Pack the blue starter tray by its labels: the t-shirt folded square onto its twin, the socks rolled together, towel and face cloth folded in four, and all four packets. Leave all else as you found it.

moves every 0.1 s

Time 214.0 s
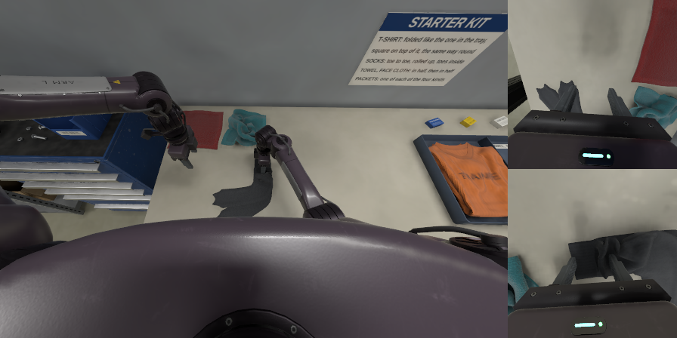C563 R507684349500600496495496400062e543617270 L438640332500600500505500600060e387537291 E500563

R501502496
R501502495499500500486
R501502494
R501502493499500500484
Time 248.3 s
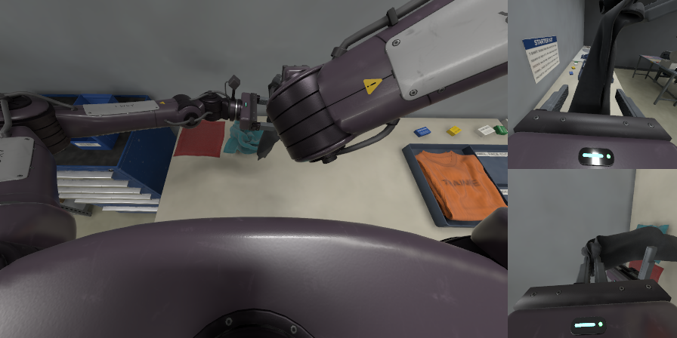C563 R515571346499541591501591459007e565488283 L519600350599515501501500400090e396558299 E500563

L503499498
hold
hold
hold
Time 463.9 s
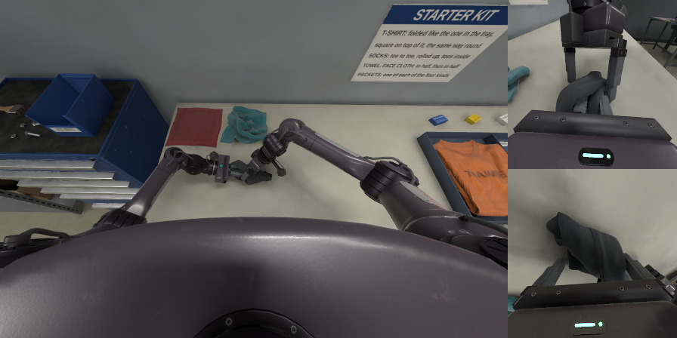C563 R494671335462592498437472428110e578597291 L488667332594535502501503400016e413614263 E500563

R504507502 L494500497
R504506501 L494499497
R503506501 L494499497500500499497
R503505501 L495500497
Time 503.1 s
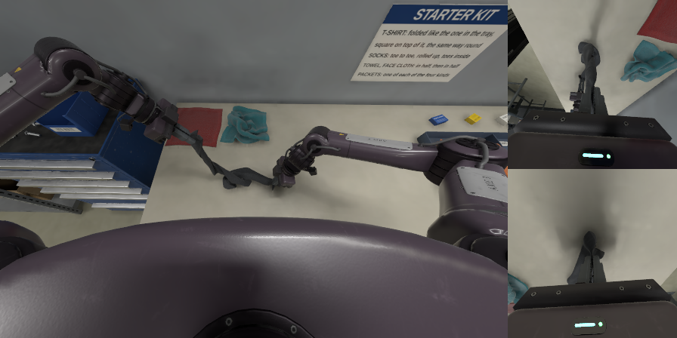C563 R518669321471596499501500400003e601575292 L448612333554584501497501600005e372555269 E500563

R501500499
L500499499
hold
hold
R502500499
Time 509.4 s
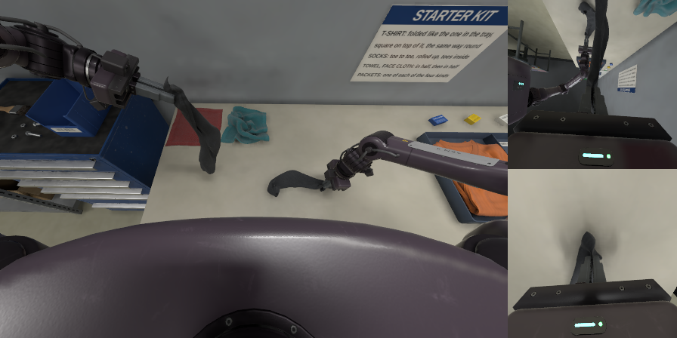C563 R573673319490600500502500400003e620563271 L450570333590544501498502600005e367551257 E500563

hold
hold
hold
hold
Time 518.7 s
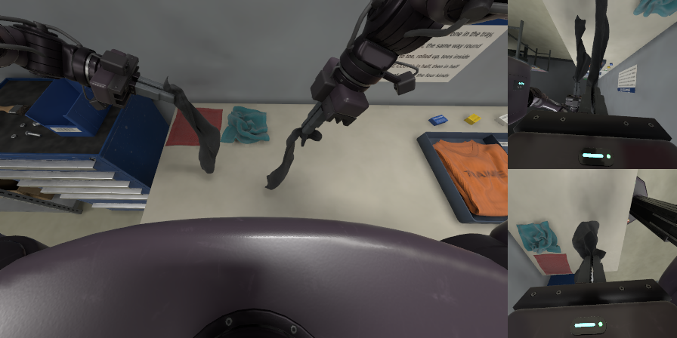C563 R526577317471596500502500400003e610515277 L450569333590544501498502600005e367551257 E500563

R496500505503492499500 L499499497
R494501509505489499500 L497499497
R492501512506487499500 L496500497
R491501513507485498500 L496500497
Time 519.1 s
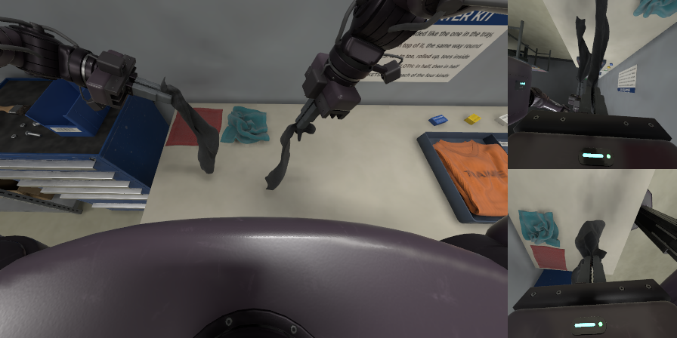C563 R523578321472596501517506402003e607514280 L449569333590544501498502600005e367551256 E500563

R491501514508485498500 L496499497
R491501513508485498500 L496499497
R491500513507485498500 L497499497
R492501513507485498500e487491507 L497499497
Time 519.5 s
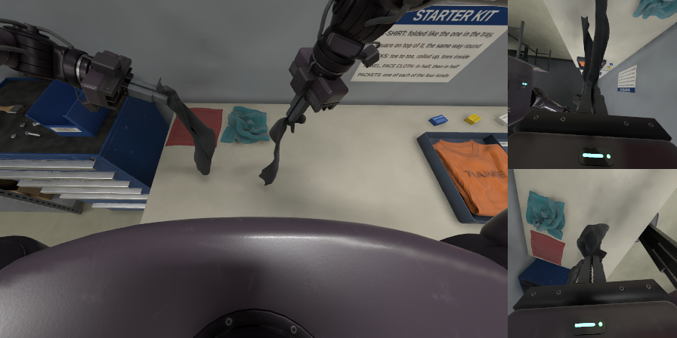C563 R519579327475597506540516410003e601511284 L447569332590544501498502600005e367551254 E500563

R492501513507485498500 L496499497
R492500512507484498500 L496499496
R491501512507484499500 L497499496
R492501512508485499500 L497500497
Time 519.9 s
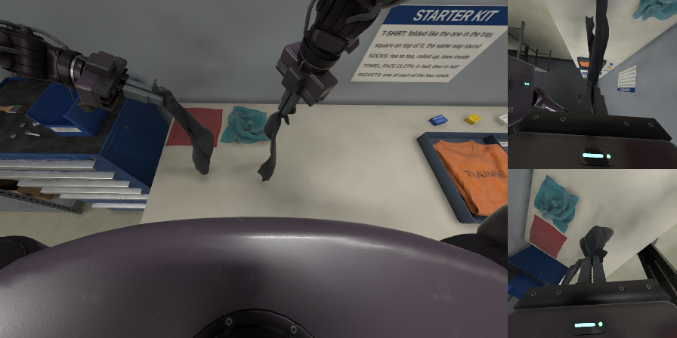C563 R514579334476596510563524426003e596508287 L445569331590544501498502600005e367550253 E500563

R492501512508485498500 L497500497
R492501513507485498500 L497499497
R491501512507485498500 L497499497
R491501512507485498500 L496499497
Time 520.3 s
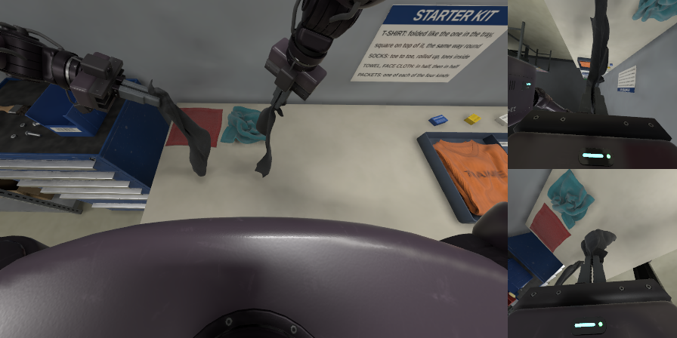C563 R510580340476596515579529445003e592506290 L442570330590544501498502600005e367550252 E500563

R491501512507485498500 L496499496
R491500512507485498500e486494505 L497499496
R491500513508485497500 L497499496
R491500513508485497500 L496499496
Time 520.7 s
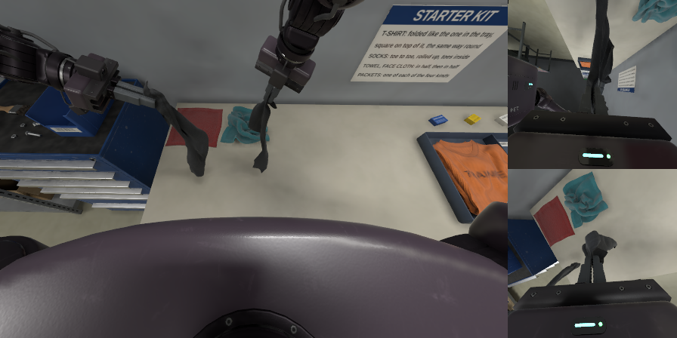C563 R505581346476595520590530468003e586504292 L440570329590544501498502600005e366549251 E500563

R490501512507485498500 L496500496
R490501512507485498500 L496500497
R491501512507485498500 L497499497
R492500512507485498500 L497499496
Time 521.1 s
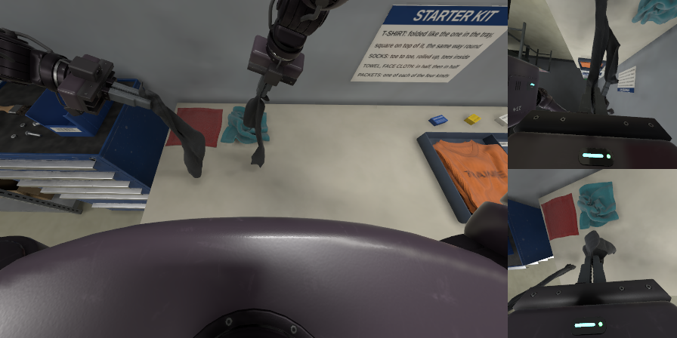C563 R500581352474594524596528493003e582504294 L438570328590544501498502600005e366549249 E500563

R492501511507485497500 L497499496
R492501510508485497500 L497499497
R493501509508485498500 L497499497
R494501509507485498500 L498499498
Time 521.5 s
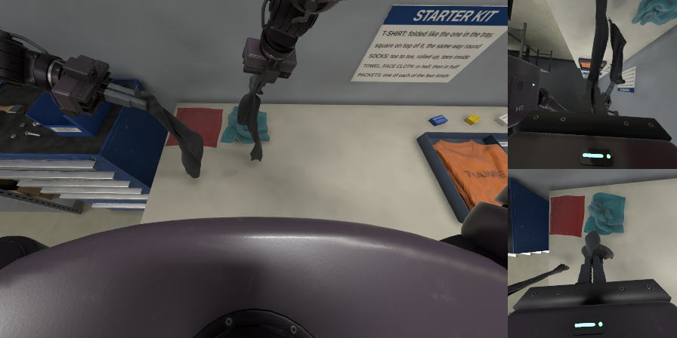C563 R497582356472592528596524515003e579503295 L436570328590544501498502600005e366549249 E500563

R495502508506485497500 L499499498
R496502507506485496500e489497502 L499499498
R496502506506485496500e488496502 L498500498
R495502506505485496500 L498499498
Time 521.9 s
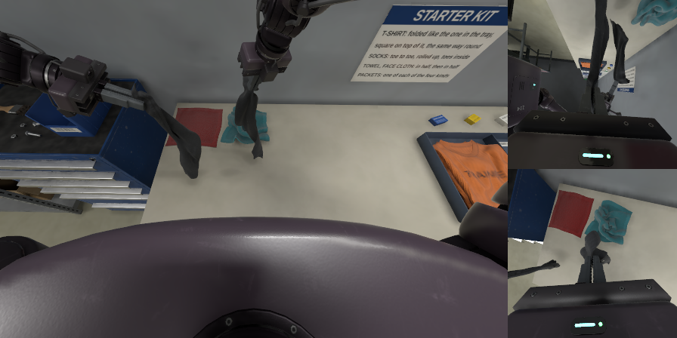C563 R494583360471591529591517539003e575502296 L435570328590544501498502600005e366548248 E500563

R496503506505485496500 L499499498
R497505506505484495500 L500499499
R497505506505484495500 L500499499
R497505506505485495500 L500499498
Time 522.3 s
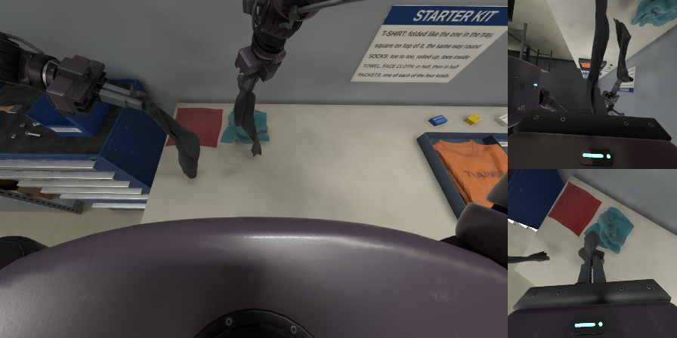C563 R492586363471591529579507560003e571502297 L434570328590544501498502600005e366549249 E500563

R498505504505486496500 L500499498
R499502501503491498500
R501500499
hold
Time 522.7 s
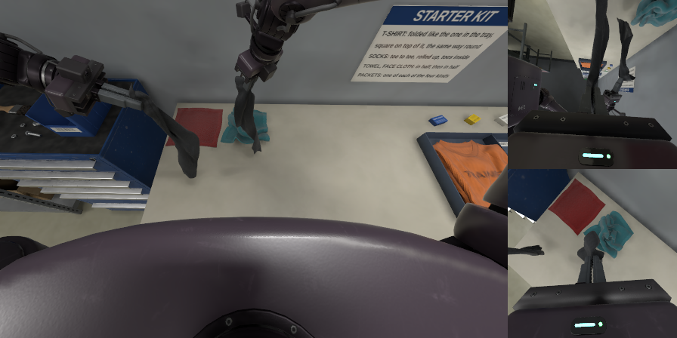C563 R491587365470591529571501571003e569502297 L433570328590544501498502600005e366549249 E500563

hold
hold
hold
hold
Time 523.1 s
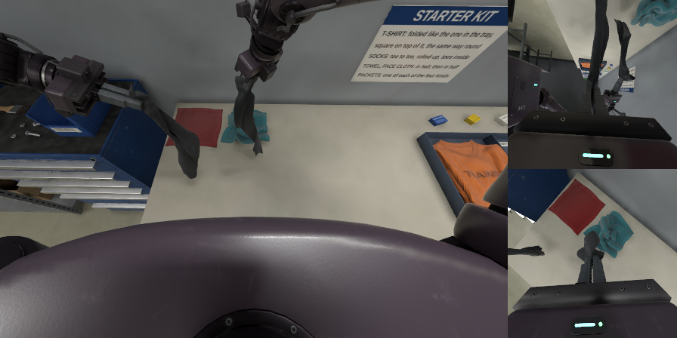C563 R491587365470591529571501571003e569502297 L433570328590544501498502600005e366549249 E500563

hold
R500503500503493498500
R500507501505487496500
R501509500504487495500 L501500499
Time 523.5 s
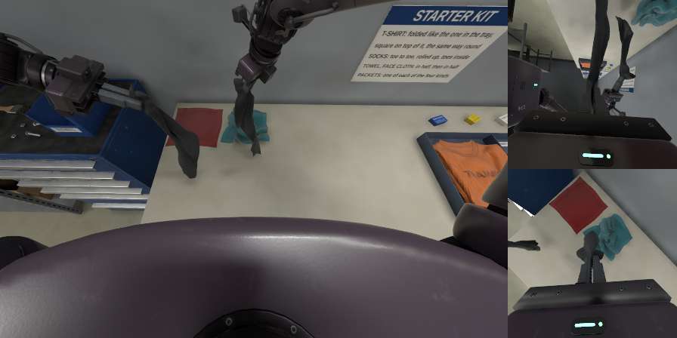C563 R491589365470591529561495579003e568502298 L433570328590544501498502600005e366549249 E500563

R503510498502491496500
R510514493501495498500
R519518488499498498500e514511504
R528522484e522514503
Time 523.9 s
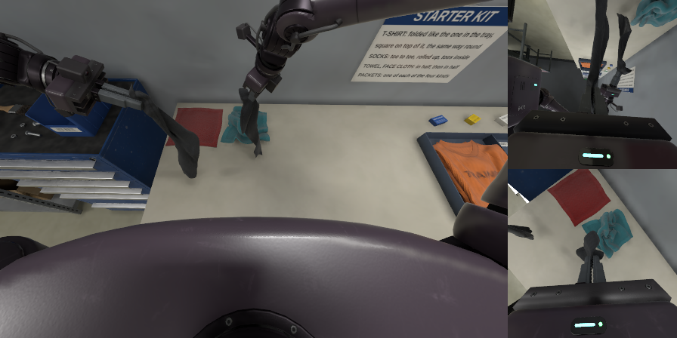C563 R496596362472592527556492583003e571504298 L433570328590544501498502600005e367549249 E500563

R533525481499500499500e529518502
R535527479498500499500e531519500
R535528478498500498500e532522499
R534527479498500498500e528520497
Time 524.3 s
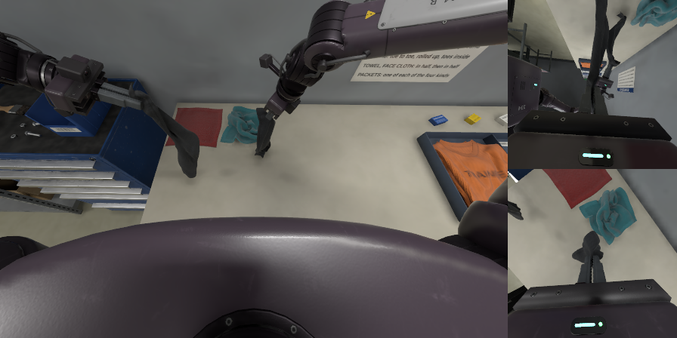C563 R511608354474593525555493583003e585512298 L433569328590544501498502600005e366549249 E500563

R532526480498500498500e526520496
R530525482498500498500e524521496 L501499498
R529524483498500498500e523523495
R529525483498500498500e522523494
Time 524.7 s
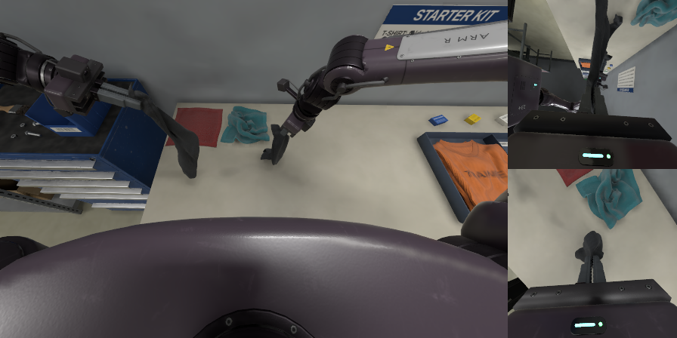C563 R524620346477595522555494583003e597521295 L433569328590544501498502600005e366549249 E500563

R529525483498500498500e519520493
R529524484498500498500e519520491
R529524484498500498500e521527489
R528524483498500498500e520527488
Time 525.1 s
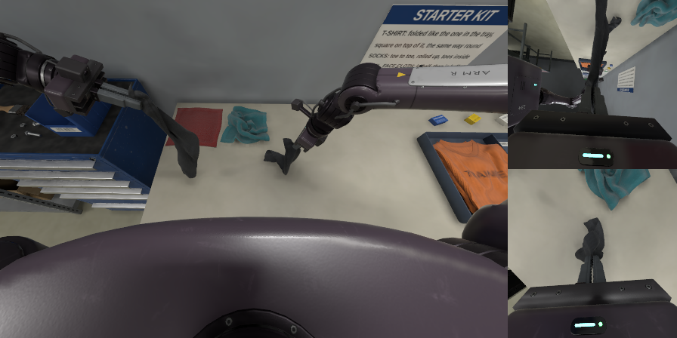C563 R536631340480596519555495583003e606531291 L433569328590544501498502600005e366549249 E500563

R529524483498500498500e517524487
R529524484498500498500e515522486
R529524484498500498500e515518484
R529523483498500498500e514518483
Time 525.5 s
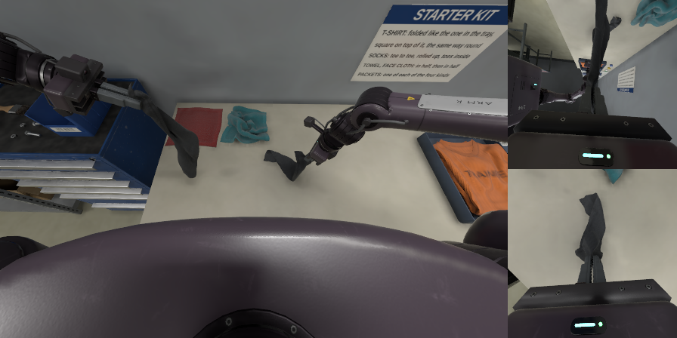C563 R548641333483597516555496584003e614540283 L433569328590544501498502600005e366549249 E500563

R529523483498500497500e513515483
R530523483498500497500
R530522483497500497500
R530522483497501496500e509513486
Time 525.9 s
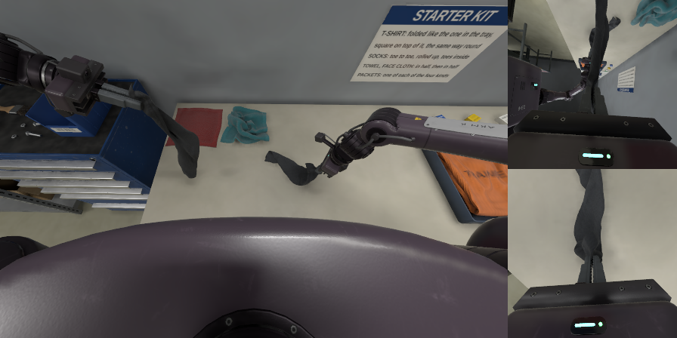C563 R561652326487598512555497584003e619546276 L433570328590544501498502600005e366549249 E500563

R530521483497501496500
R531521482496500496500
R530521482496500496500e505510488
R530521482496500496500e505509489
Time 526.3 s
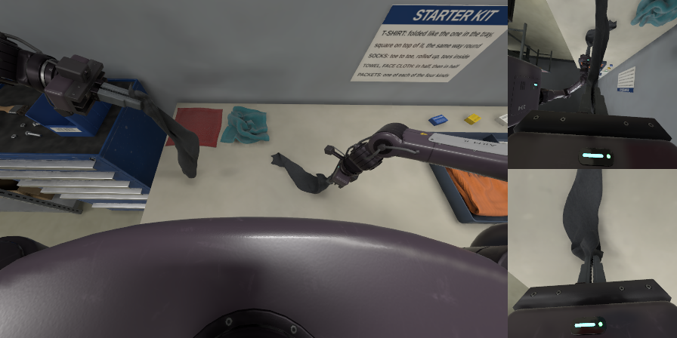C563 R574661319493600507555498583003e622551269 L433569328590544501498502600005e366549249 E500563

R531521481496500496500
R531520482497500497500
R530519482497500497500
R524515485497500497500
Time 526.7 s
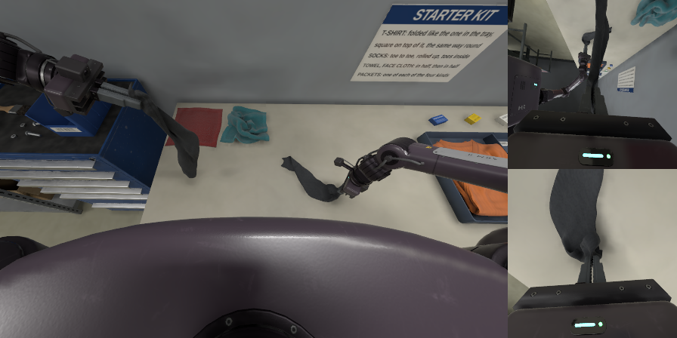C563 R587670311498600501555500584003e624553265 L433569328590544501498502600005e366549250 E500563

R518511490498500497500
R510506494
hold
hold
hold
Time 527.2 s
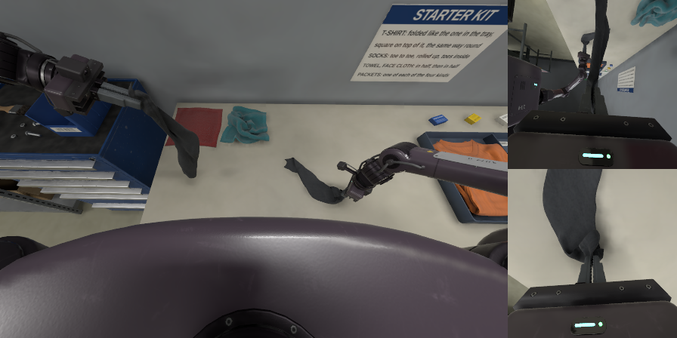C563 R591672310500600500555500584003e624553264 L433569328590544501498502600005e366549250 E500563

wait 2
R499499500
L499500498
R499499500
hold
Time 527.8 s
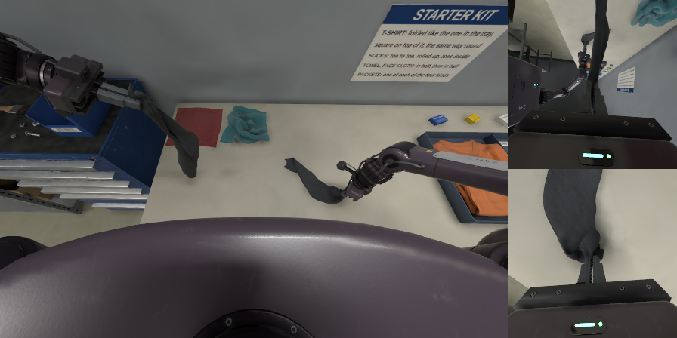C563 R591672310500600500555500584003e624553264 L433569328590544501498502600005e366549249 E500563

hold
L501499499
hold
hold
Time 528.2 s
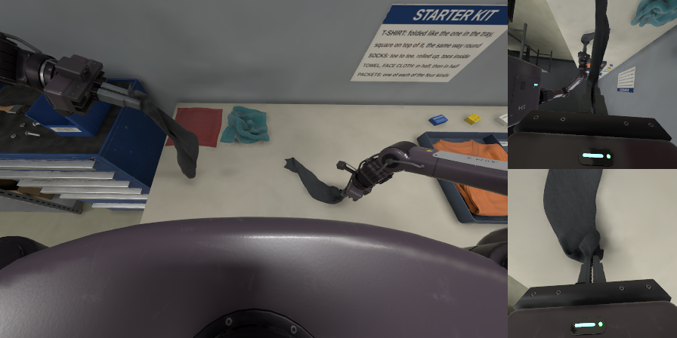C563 R590672310500600500555500584003e624553264 L433569328590544501498502600005e366549250 E500563

hold
hold
hold
hold
R501498498501499503500
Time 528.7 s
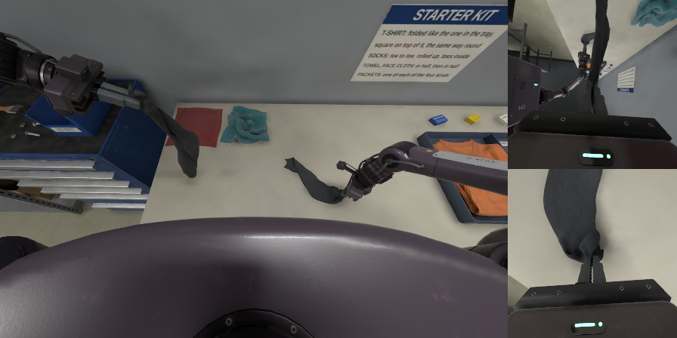C563 R590672310500600500555500584003e624553264 L433569328590544501498502600005e366549250 E500563

R502496498503498506500
R502494498505496509500
R503492497506495512500
R504492496507495513500
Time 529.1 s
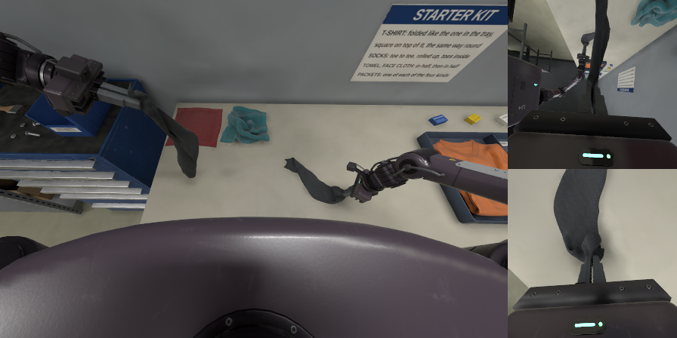C563 R591670309487599506550501586003e627552254 L433569328590544501498502600005e366549250 E500563

R505494497507495513500
R506495497507495513500
R506495497507495513500
R506496497507496513500
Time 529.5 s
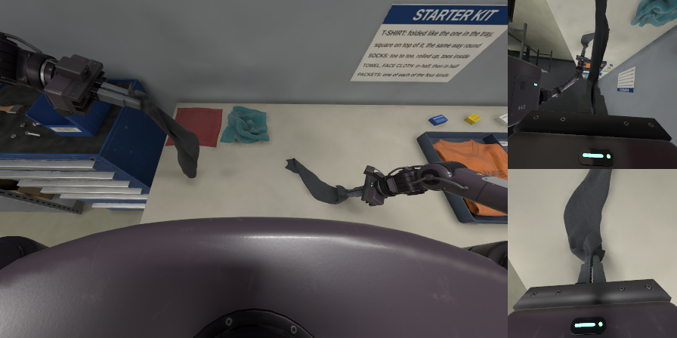C563 R594667309467593515543501590003e628551244 L433569328590544501498502600005e366549250 E500563

R506497497507496513500
R507498497507495513500
R507499498506495513500
R507500498505495513500
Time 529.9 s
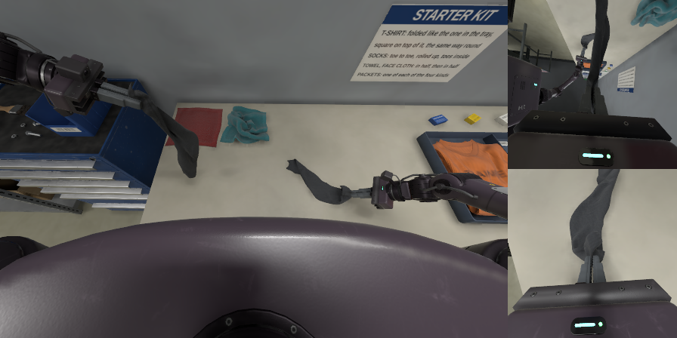C563 R597667308446582520536500593003e628551242 L433569328590544501498502600005e366549250 E500563

R508500498505496514500
R509501497505496514500
R510502497505496514500
R511503498505496514500
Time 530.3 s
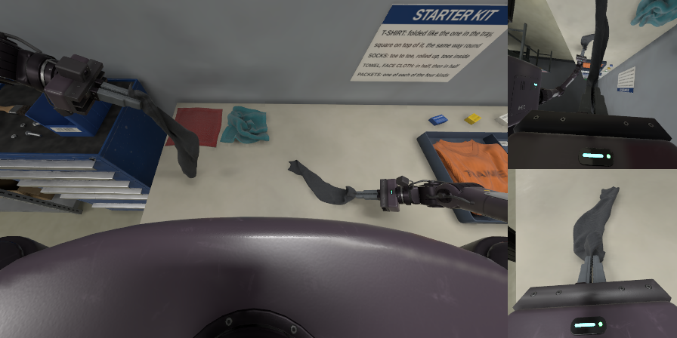C563 R601668307429566522530500595003e627554248 L433569328590544501498502600005e366549250 E500563

R511503498505496513500
R509502499504496511500
R505502498503497508500
R502501497
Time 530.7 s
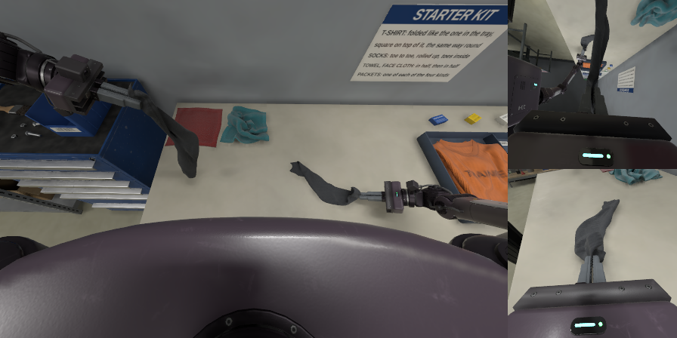C563 R605669306419554521525500597003e625561255 L433569328590544501498502600005e365549250 E500563

R500499498501500501500
hold
hold
R500500500500500500500
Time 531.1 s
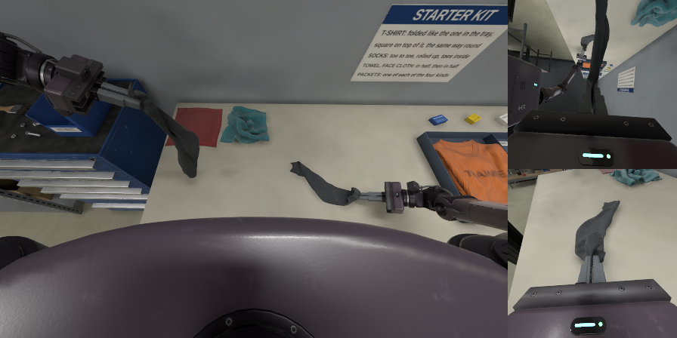C563 R605669307418554521525500597003e625562256 L433569328590544501498502600005e366549250 E500563

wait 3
R499499499500500500509
hold
R500499499
hold
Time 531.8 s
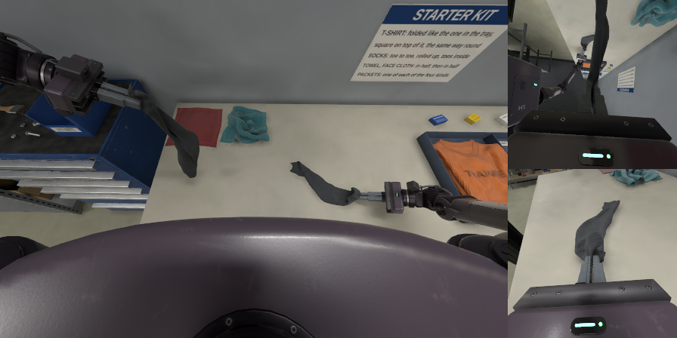C563 R605669306418554521525500597008e625562256 L433569328590544501498502600005e366549250 E500563

hold
hold
R500499499500500500520
R503498499
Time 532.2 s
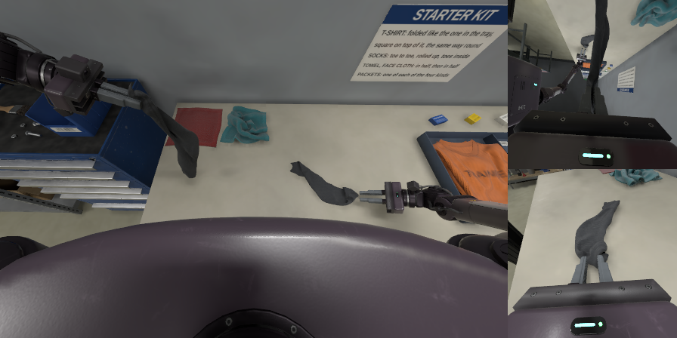C563 R605669306418554521525500597026e625562256 L433569328590544501498502600005e366549250 E500563

R507496499500500500514
R517489497
R526480495500501500500
R521478497496504498500
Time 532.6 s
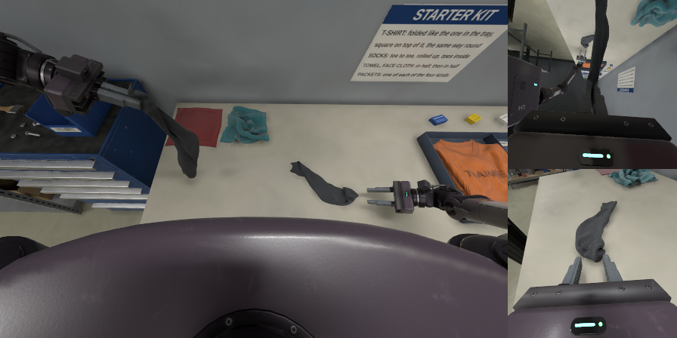C563 R613665306419554521525500597040e626560254 L433569328590544501498502600005e366549250 E500563

R508481499491508497500
R501483500489510497500
R499483499488510497500
R499482500488510497500
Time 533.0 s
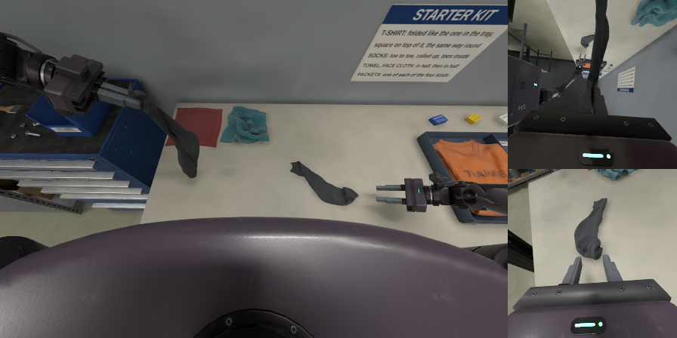C563 R615657306424561523539513591040e627552247 L433569328590544501498502600005e366549250 E500563

R500483501488510496500e501496481
R501484501488510496500e501493485
R500484502488510497500e500493489
R500485503488510497500
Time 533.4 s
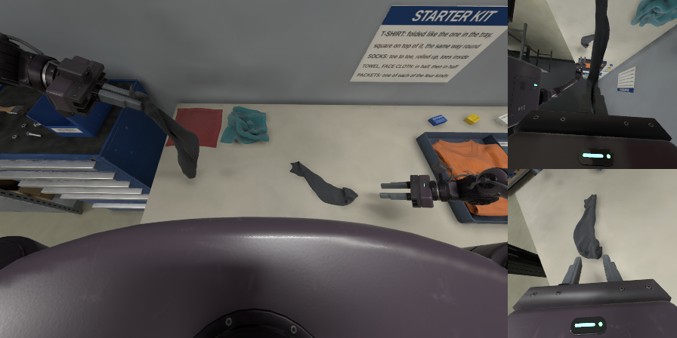C563 R615652306431568523552524582040e628551239 L433570328590544501498502600005e366549250 E500563

R500485504489510496500
R500486505489511496500
R500487506488511497500
R500489507488510497500
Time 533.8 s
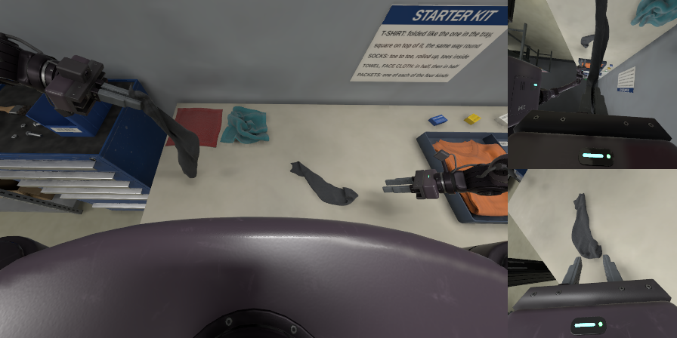C563 R616645309440577521567535565040e628550236 L433570328590544501498502600005e366549250 E500563

R499490508489510497500
R499490509489511497500
R499491510489511496500
R499493509490508497500
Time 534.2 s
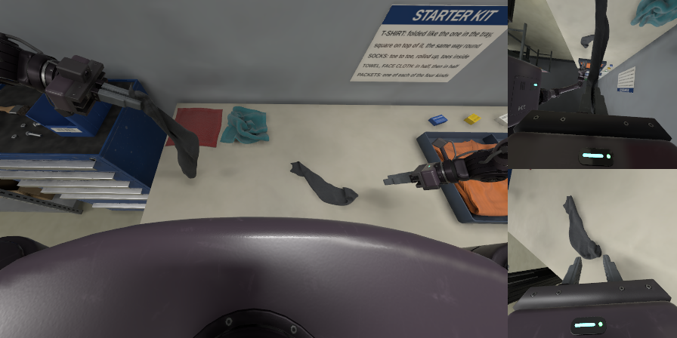C563 R615641313447583516579541546040e628550238 L433570328590544501498502600005e366549250 E500563

R499495507493506498500
R500498504496504499500
R500499500
hold
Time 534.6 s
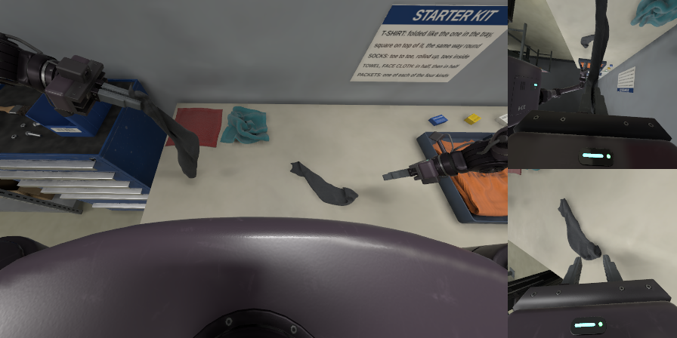C563 R615640316449585513582543538040e628550241 L433570328590544501498502600005e366549250 E500563

hold
hold
hold
R496500499499503499500
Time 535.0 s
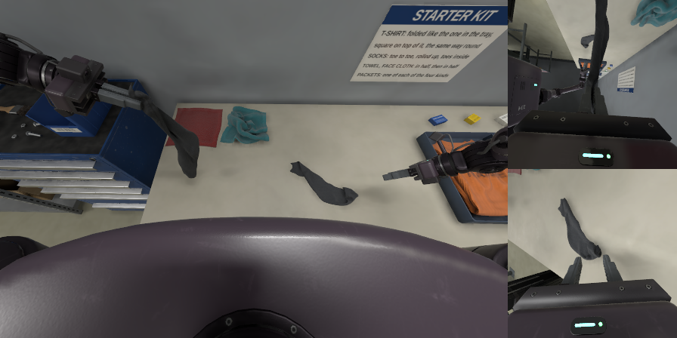C563 R615640316449585513582543538040e628550241 L433570328590544501498502600005e366549250 E500563

R493500499497506498500
R489499498494510498500
R486499498493513498500
R485500498493514497500
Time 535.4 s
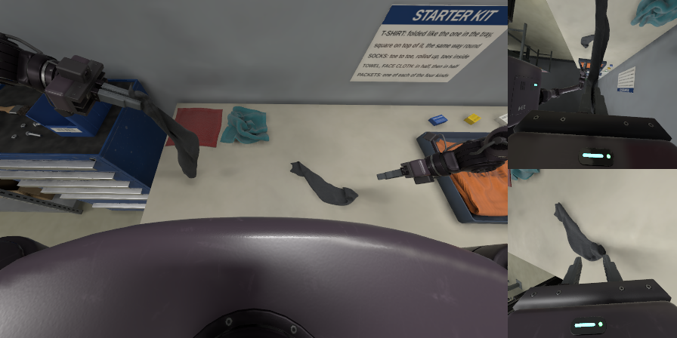C563 R610640315455588513588543520040e628549238 L433570328590544501498502600005e366549250 E500563

R486501497492514497500
R486501498492514497500
R486501498493514497500
R486501498493514498500
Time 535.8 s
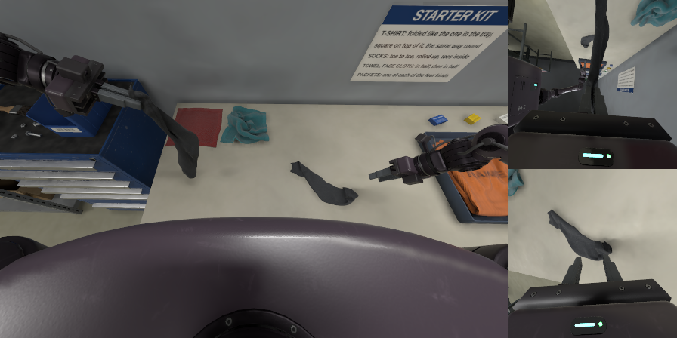C563 R604641314461592512592539495040e628549237 L433570328590544501498502600005e366549250 E500563

R487502498492514498500
R487502498492514497500
R487502497492514497496
R488503497492514497500
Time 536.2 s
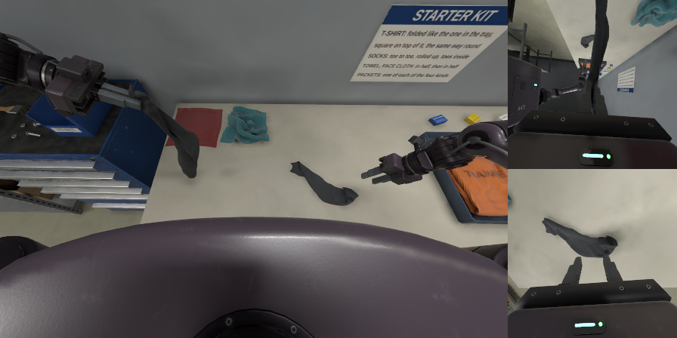C563 R599642314467594508590533471040e628549239 L433570328590544501498502600005e366549250 E500563

R488503497493514497500
R488503497493514498500
R488503497492514498500
R488503497492514497500
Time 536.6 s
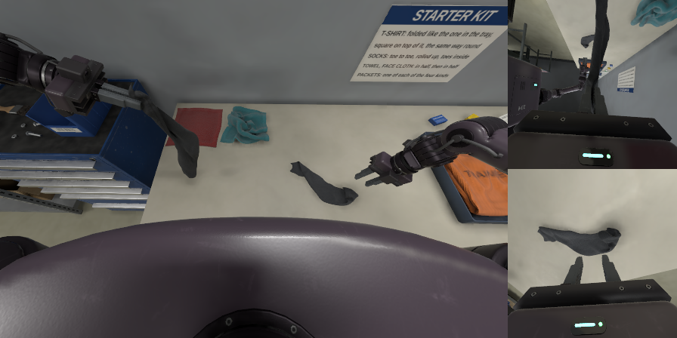C563 R593644313473596503582525449036e628550243 L433570328590544501498502600005e366549250 E500563

R489503498493514497500
R489504498494514497500
R489504497495515497500
R490505497496515497500
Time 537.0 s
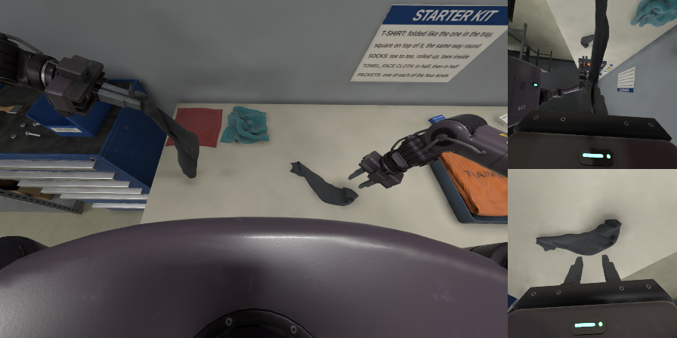C563 R589646312477597501572517432036e628550247 L433570328590544501498502600005e366549250 E500563

R490506497497516497500
R490507497498516497500
R490508497498515496497
R490509496498515496500
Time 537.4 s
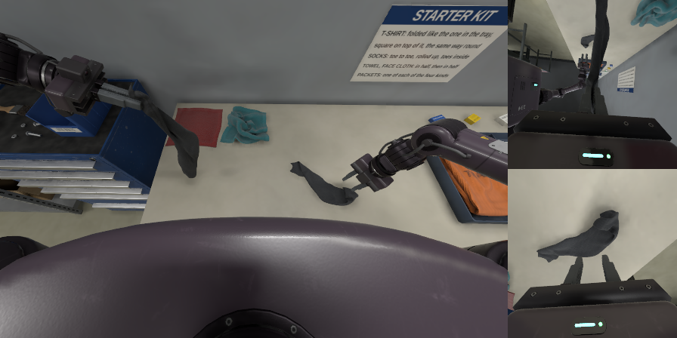C563 R584649311483599501552510415036e627551250 L433570328590544501498502600005e366549250 E500563

R491509497498516497500
R491510497498516497500
R491511497498516497500
R491511497498516497500
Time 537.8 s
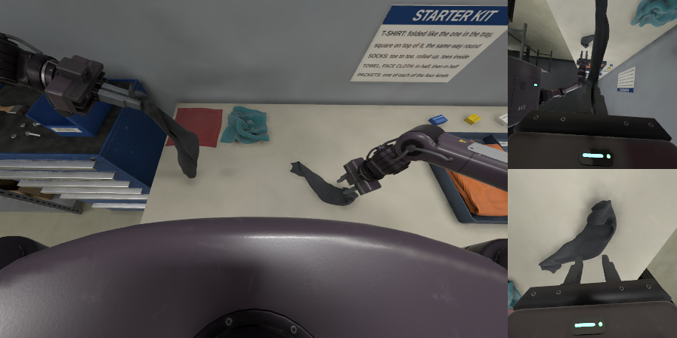C563 R580654310488599502530505405036e627552254 L433570328590544501498502600005e366549250 E500563

R492512496498516496500
R492512497498515496500e496502519
R492512497498515497494
R494510498498512498500
